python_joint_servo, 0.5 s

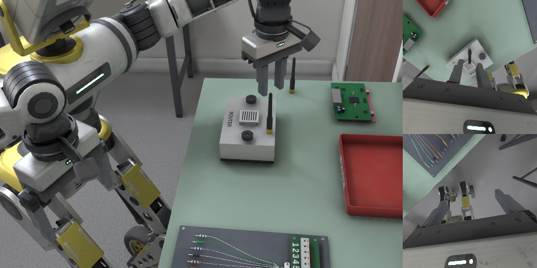R joints 131 60 -96 124 -56 103 -113, 301 -221 213, 0 0 -100, 0 -100 0, 110. L joints 110 53 -84 108 -71 106 -147, 394 223 186, 0 0 -100, -43 -91 0, 30. Torso joints 283. Base. Camera 733 -459 725, -46 60 -66, 82 56 -7
right.servo_j([2.289, 1.047, -1.667, 2.159, -0.972, 1.801, -1.975])
right.gripper.move(0.110)
left.servo_j([1.925, 0.920, -1.473, 1.881, -1.243, 1.855, -2.562])
left.gripper.move(0.030)
torso.move(0.283)
base.move(0.000, 0.000, 0.000)

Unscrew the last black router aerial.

left.servo_j([1.848, 0.951, -1.498, 1.943, -1.310, 1.783, -2.553])
